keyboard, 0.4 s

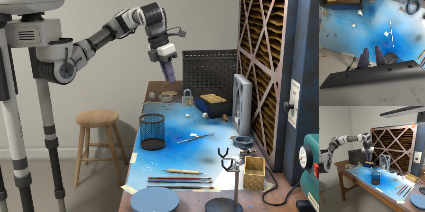R 29 283 1168, 26 96 9, 46 -5 -88, 19. Camera 475, -1 31 95, 100 3 0

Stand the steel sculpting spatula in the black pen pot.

> d42 f37 s67 i3 q1 l2
